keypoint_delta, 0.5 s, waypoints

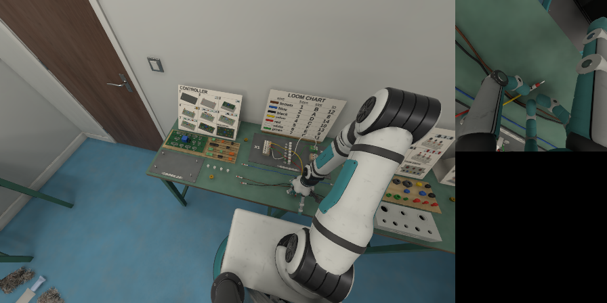R 385 891 316, 4 100 0, -90 4 43, 18, tips 0 -17 133, 113 -37 129, 10 13 133, -10 14 133, -113 -37 129. Base. Camera 1760, 0 83 55, 100 0 0

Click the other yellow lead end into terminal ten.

R499520500496500501503499496t500500499i499500500m500500500r500500500l500500500 B500500500
